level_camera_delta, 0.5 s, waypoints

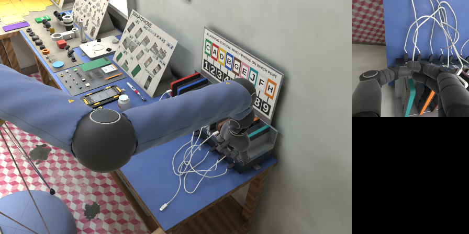R 212 888 819, 4 95 31, -62 -22 75, 0, tips 0 -11 158, 15 1 158, -15 15 163. Base. Camera 1001, 1 66 75, 100 -1 0

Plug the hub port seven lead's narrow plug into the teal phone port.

R502502503t500508496i500497498m500487492
